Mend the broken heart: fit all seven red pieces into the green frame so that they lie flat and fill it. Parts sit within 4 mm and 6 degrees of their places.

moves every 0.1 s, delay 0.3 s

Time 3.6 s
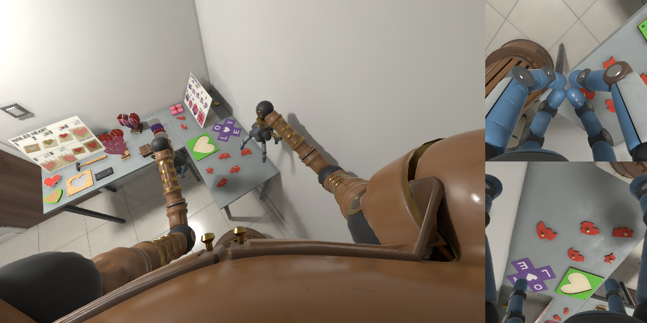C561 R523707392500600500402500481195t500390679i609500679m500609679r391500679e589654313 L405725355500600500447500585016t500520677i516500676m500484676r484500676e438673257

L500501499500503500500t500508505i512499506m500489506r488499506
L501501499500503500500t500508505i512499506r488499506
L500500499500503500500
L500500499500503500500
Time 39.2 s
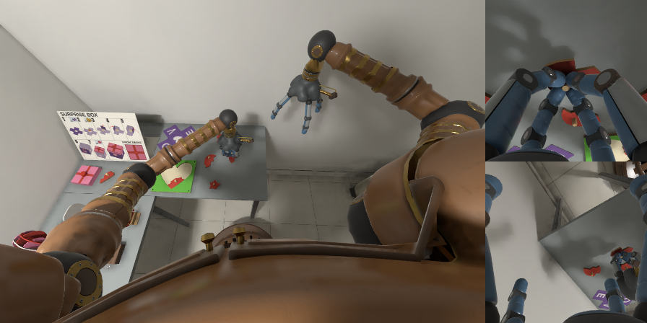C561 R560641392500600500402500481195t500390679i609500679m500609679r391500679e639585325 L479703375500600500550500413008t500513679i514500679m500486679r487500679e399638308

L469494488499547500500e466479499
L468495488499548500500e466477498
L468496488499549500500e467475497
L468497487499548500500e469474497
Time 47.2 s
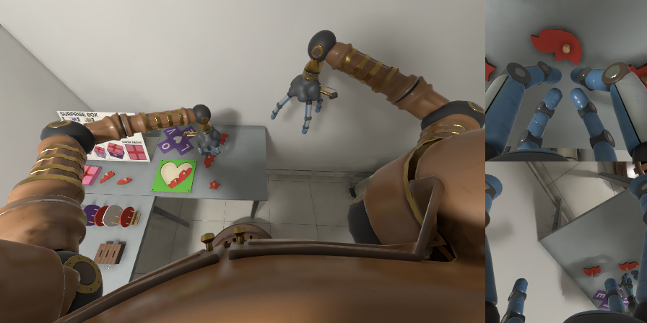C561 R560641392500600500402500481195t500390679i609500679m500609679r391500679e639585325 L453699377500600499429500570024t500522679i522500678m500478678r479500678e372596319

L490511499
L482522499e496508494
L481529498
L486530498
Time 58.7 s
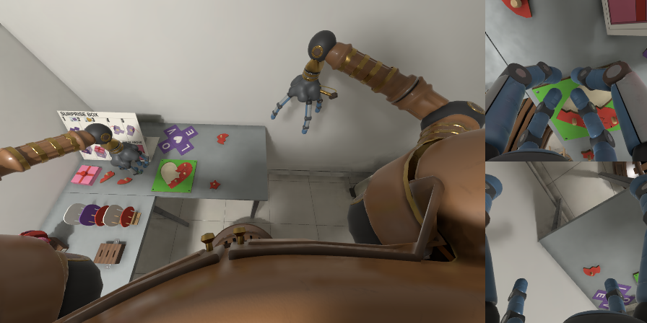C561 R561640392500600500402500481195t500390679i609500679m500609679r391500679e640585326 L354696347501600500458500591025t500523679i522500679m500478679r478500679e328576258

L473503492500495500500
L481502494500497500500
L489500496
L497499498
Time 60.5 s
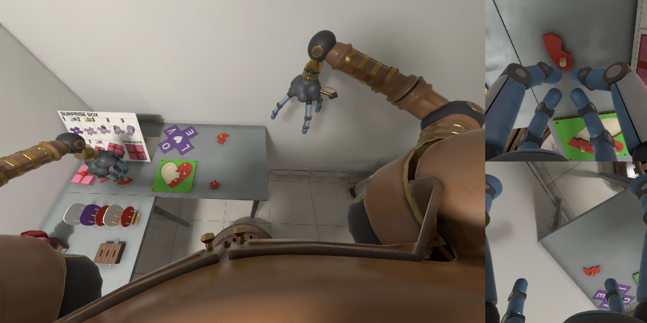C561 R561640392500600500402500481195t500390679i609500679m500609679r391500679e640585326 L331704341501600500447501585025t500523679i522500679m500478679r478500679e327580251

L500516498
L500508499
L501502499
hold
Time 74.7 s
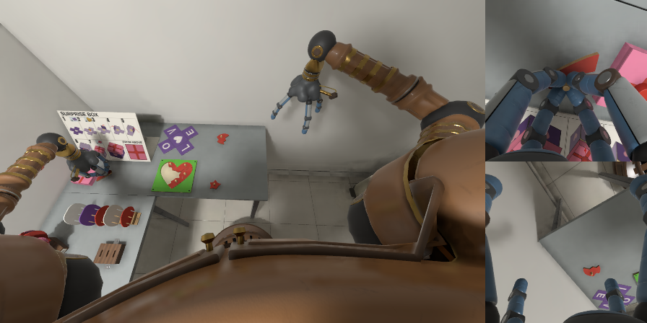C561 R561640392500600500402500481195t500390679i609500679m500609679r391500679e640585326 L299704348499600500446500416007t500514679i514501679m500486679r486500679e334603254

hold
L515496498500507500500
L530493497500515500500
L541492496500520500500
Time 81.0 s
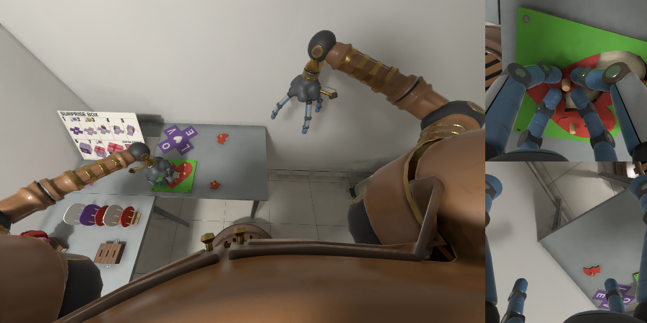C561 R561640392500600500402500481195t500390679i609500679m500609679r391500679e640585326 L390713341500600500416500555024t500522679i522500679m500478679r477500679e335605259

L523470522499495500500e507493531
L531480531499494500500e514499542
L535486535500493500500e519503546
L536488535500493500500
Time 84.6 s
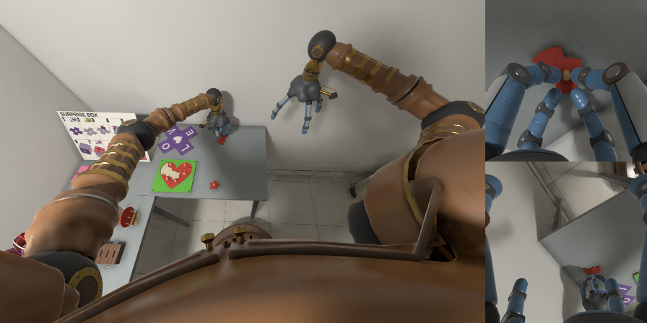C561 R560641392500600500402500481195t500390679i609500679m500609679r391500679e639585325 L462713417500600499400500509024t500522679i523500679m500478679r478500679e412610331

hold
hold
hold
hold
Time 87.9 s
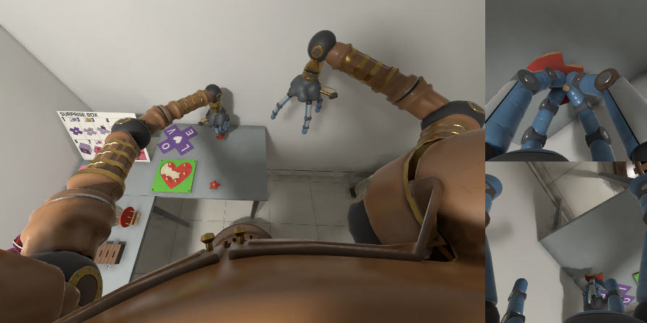C561 R560641392500600500402500481195t500390679i609500679m500609679r391500679e639585325 L461704417500600500400500509007t500513679i513500679m500486679r486500679e406607331

L461492470500485499500
L458493468500484500500
L459495467499484500500e460505474
L459497467499484500500e463505472
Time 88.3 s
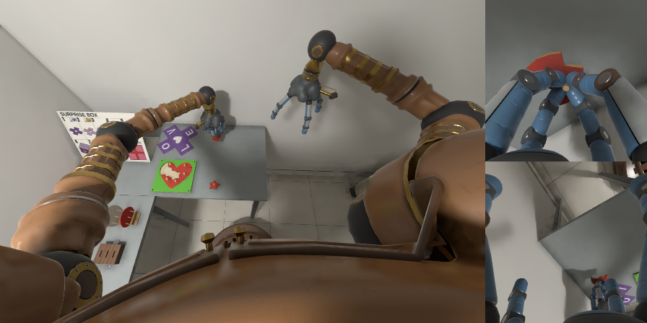C561 R560640392500600500402500481195t500390679i609500679m500609679r391500679e639585325 L451702409500600501400500493007t500513679i513500679m500486679r486500679e388608323

L459498468499483500500e465506469
L458499467499483500500e468506469
L458498468499484500500e470506467
L458499468499484500500e472506466
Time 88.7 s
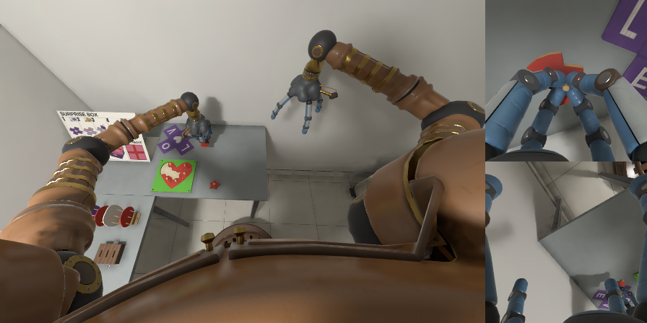C561 R560640392500600500402500481195t500390679i609500679m500609679r391500679e640585325 L433700395500600501405500469007t500513679i513500679m500486679r486500679e369611310

L458500467499484500500e474506464
L459499467499484499500e476506463
L459500468499484500500
L459502468499484500500
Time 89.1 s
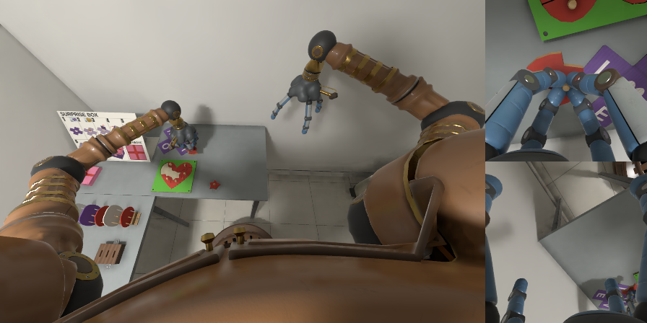C561 R560641392500600500402500481195t500390679i609500679m500609679r391500679e640585325 L415699382500600501416500446007t500513679i513500679m500486679r486500679e355613293

L460503469499484500500m499508496r508501496
L461505469499484500500e486505464
L463508471499485500500e488504466
L471514477499488500500e495507474
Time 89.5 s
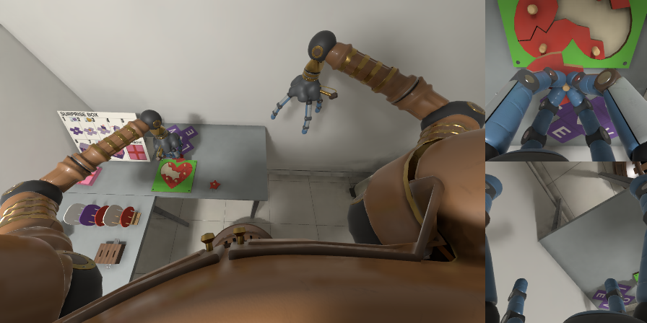C561 R560641392500600500402500481195t500390679i609500679m500609679r391500679e640585325 L397700368500600501432501427007t500513679i513500679m500486679r486500679e346617274

L481520485499492500500e501509484
L491521492500496501500e504509495
L497517497500499501500
L500508500
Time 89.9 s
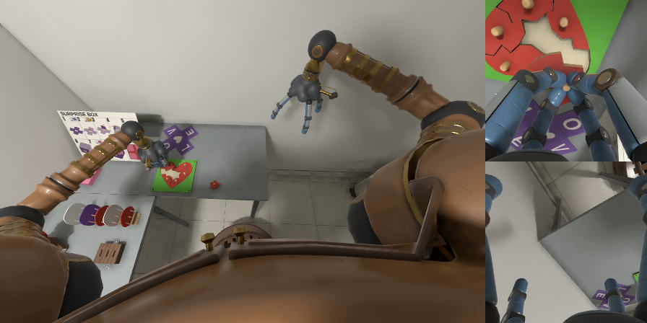C561 R561640393500600500402500481195t500390679i609500679m500609679r391500679e640585326 L382707357501600500449501414007t500513679i513500679m500486679r486500679e343620261

hold
hold
L500499498
hold
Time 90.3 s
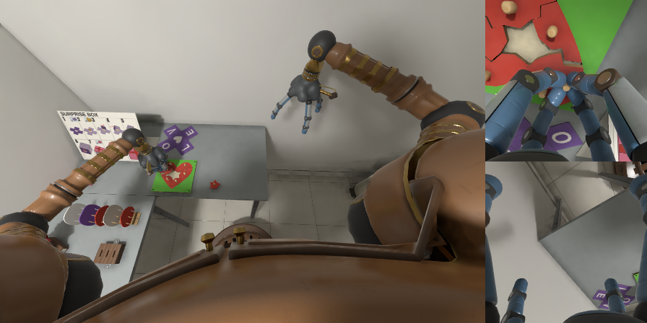C561 R560641392500600500402500481195t500390679i609500679m500609679r391500679e640585326 L381711356500600500450500413007t500513679i513500679m500486679r486500679e344622260

L500502499500501500500
L500504499
L500504499
L500502499
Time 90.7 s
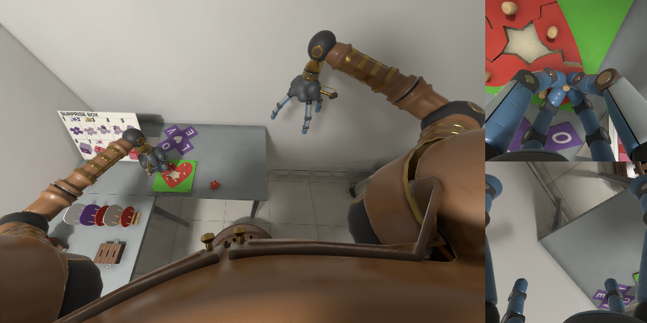C561 R561640392500600500402500481195t500390679i609500679m500609679r391500679e640585326 L381711356500600500450500413007t500513679i513500679m500486679r486500679e344622260

L501501499
hold
L499500500
hold
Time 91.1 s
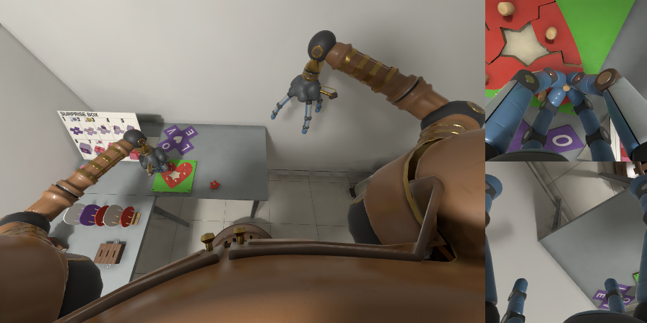C561 R560640392500600500402500481195t500390679i609500679m500609679r391500679e640585326 L381713356500600500449500414007t500513679i513500679m500486679r486500679e344622260

L500500500
L501500499
L502500498
L501500497i493500496r509500495
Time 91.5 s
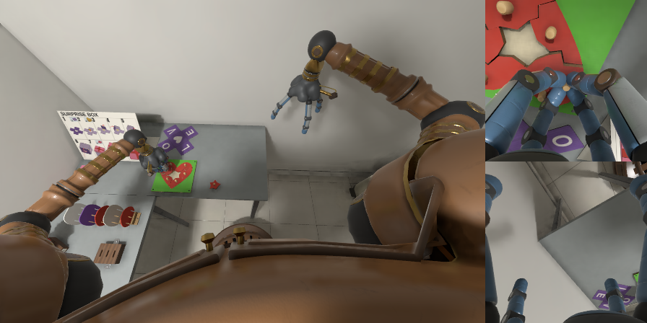C561 R560640392500600500402500481195t500390679i609500679m500609679r391500679e640585326 L381713356500600500449500414007t500513679i513500679m500486679r486500679e345622260

L500501498
L499501498
L499501500
L499501501
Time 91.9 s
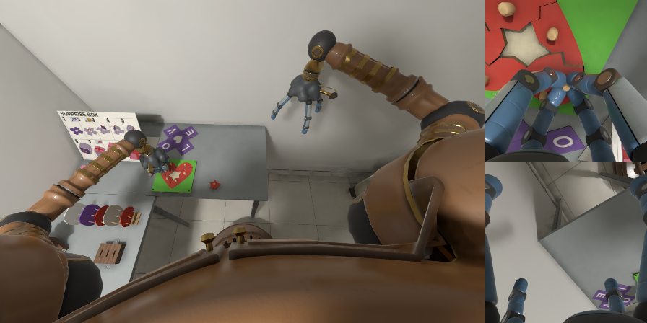C561 R560640392500600500402500481195t500390679i609500679m500609679r391500679e640585326 L381714356500600500449500414007t500513679i513500679m500486679r486500679e345623260

L500501501
L500501500
L500501499
hold
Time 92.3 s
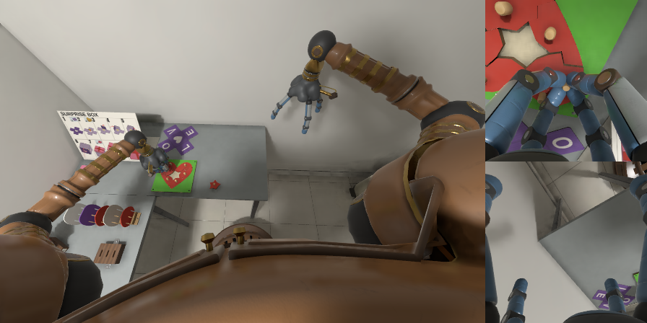C561 R560640392500600500402500481195t500390679i609500679m500609679r391500679e640585326 L381715356500600500449500414007t500513679i514500679m500486679r486500679e345623260

hold
hold
hold
hold
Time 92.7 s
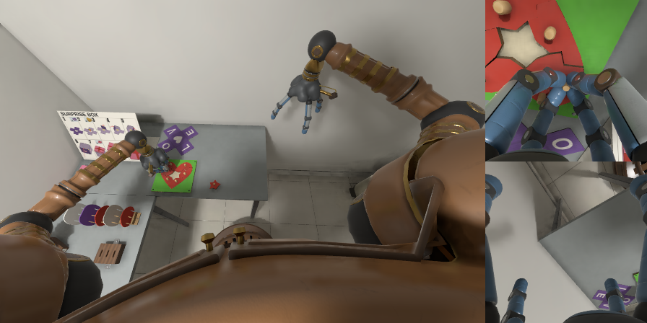C561 R560640392500600500402500481195t500390679i609500679m500609679r391500679e640585326 L381715356500600500449500414007t500513679i514501679m500486679r487500679e345623260

L500500500
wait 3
Lt500497499i496500498m500504498r504500498
Lt500499500i499500500m500501500r501500500
Lt500501500i501500500m500499500r499500500
Lt500502500i502500500m500498500r498500500
Lt500502499i503500499m500497499r497500499
Lt500503500i503500500m500497500r497500500
Lt500508500i508500500m500492500r492500500
Lt500509500m500494500
Lt500509500i506499500m500494500
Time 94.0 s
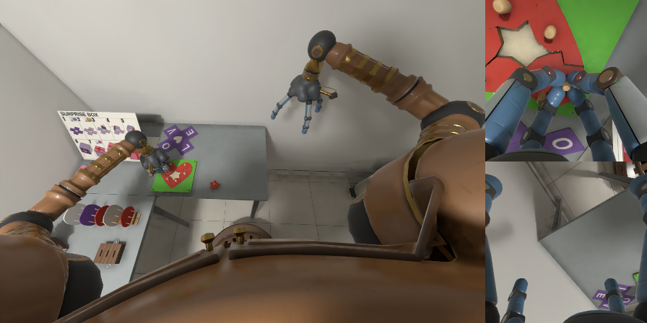C561 R560641392500600500402500481195t500390679i609500679m500609679r391500679e640585326 L381715357500600500449500414012t500516678i516501678m500484679r484500679e345623261

Li502499500m500498500r498500500
Lt500500501
Lt500499500r501500500
Lt500496499i495500498m500505498r505500498
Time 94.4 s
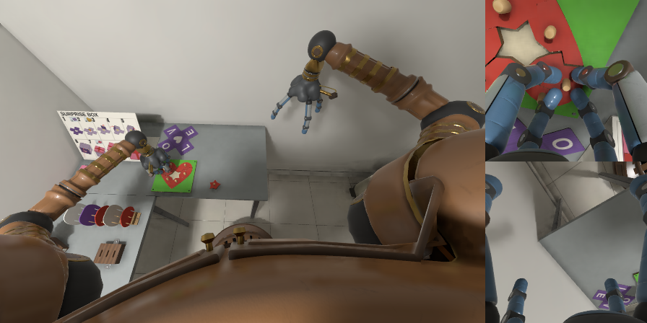C561 R560640392500600500402500481195t500390679i609500679m500609679r391500679e640585326 L381715356500600500449500414028t500526678i523500679m500478678r478500679e345623261

Lt500495498i492500497m500508497r508500497
Lt500496498
L500493499t500500501i503500502m500497502r496500502
L500481499
L505470497500502500500
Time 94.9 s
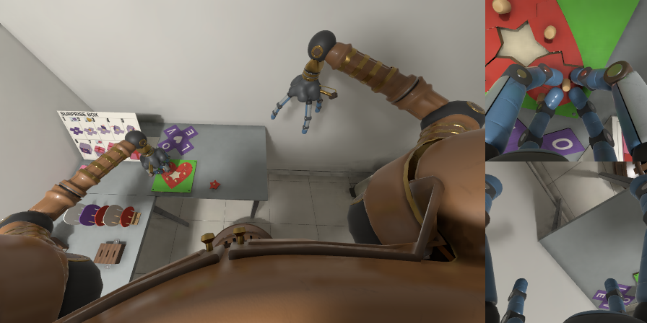C561 R560640392500600500402500481195t500390679i609500679m500609679r391500679e640585326 L381715356500600500449500414017t500521677i517500676m500484676r484500676e345623261

L515463494500506500500m500497501e492484505
L527466491500508500500i501500500e494486508
L541478488500508500500e501495512
L549488486499509500500e506502515
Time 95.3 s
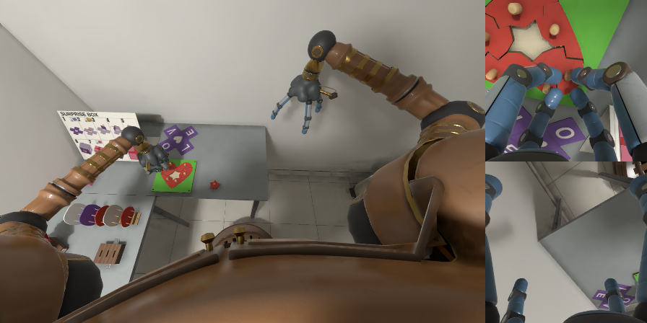C561 R561640392500600500402500481195t500390679i609500679m500609679r391500679e640585326 L384704355500600500446500416024t500522679i522500679m500479679r478500679e342619260

L551493485499509499500e508504517
L551496485499509499500
L551498484500509500500
L552498484500509500500
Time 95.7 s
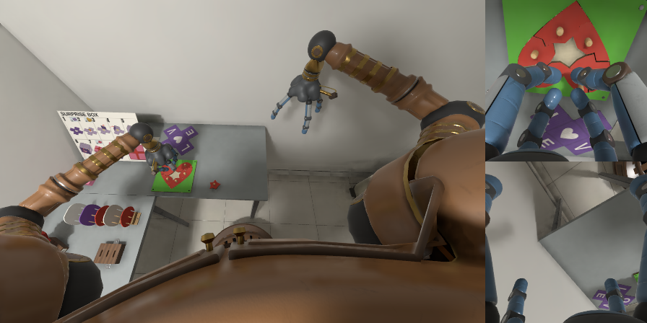C561 R560641392500600500402500481195t500390679i609500679m500609679r391500679e640585326 L404697350500600500435500424025t500522679i522500679m500478679r478500679e343618265

L552499484500510499500
L551500484499509499500
L550501485500509500500
L548502486500509500500e521508527
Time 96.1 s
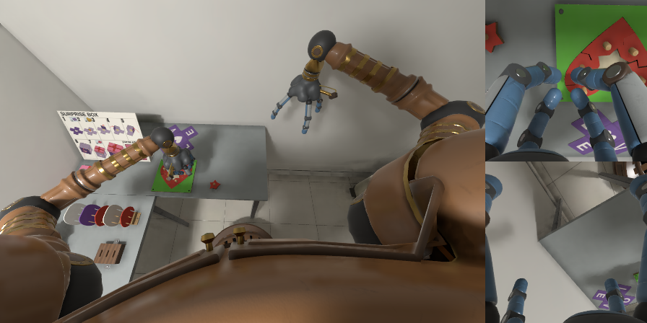C561 R560640392500600500402500481195t500390679i609500679m500609679r391500679e640585326 L427696343500600501425500434025t500522679i522500679m500478679r478500679e349622273

L544504486500508500500e521507525
L536504488500506499500
L527503491500504499500
L517502494
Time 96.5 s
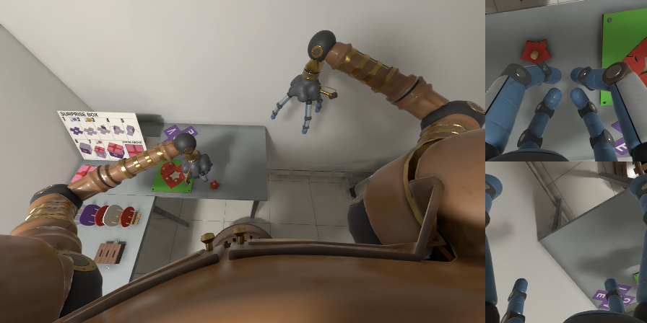C561 R560641392500600500402500481195t500390679i609500679m500609679r391500679e639585326 L448697337499600500417499444025t500522679i522500679m500478679r478500679e358626284

L507501496500501499500
hold
hold
L499499499
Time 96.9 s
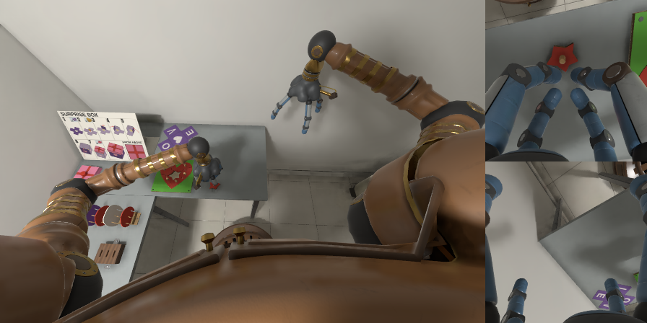C561 R560641392500600500402500481195t500390679i609500679m500609679r391500679e639585326 L456699335500600500415500448025t500522679i522500679m500478679r478500679e363629288

hold
L499501499
L500512496
L502524493
L502530494
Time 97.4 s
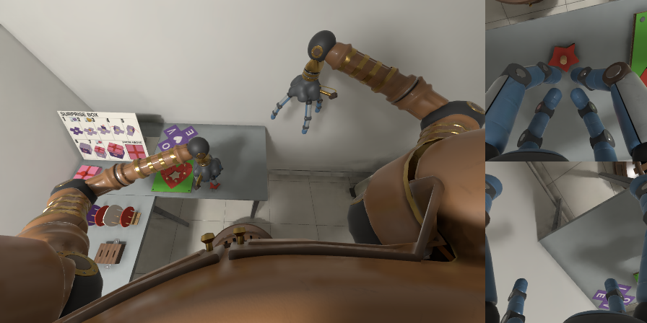C561 R560641392500600500402500481195t500390679i609500679m500609679r391500679e639585326 L456699335500600500415500448025t500522679i522500679m500478679r478500679e363629288

L500530496
L499525497
L500517498
L499508499
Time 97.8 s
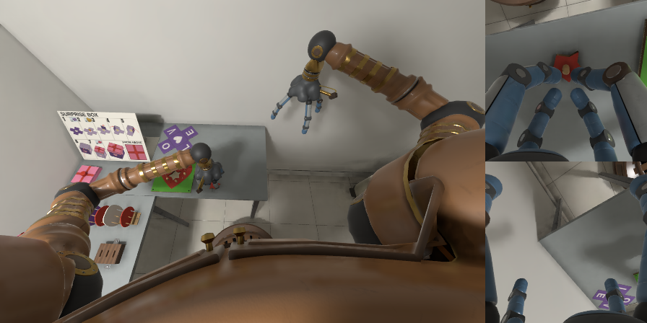C561 R560641392500600500402500481195t500390679i609500679m500609679r391500679e639585326 L457709333500600500415500448025t500522679i522500679m500478679r478500679e365633285

L499502499
hold
hold
hold
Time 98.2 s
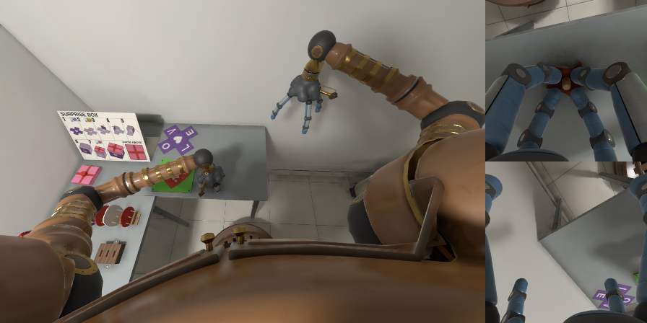C561 R560641392500600500402500481195t500390679i609500679m500609679r391500679e639585326 L457716333500600500415500448025t500522679i522500679m500478679r478500679e365635284

Lt500497500i497500500m500503500r503500500
Lt500495500i495500500m500506500r506500500
Lt500495500
Lt500495500i495500500m500506500r506500500
Lt500495500i495500500m500506500r506500500
Lt500495500i495500500m500506500r506500500
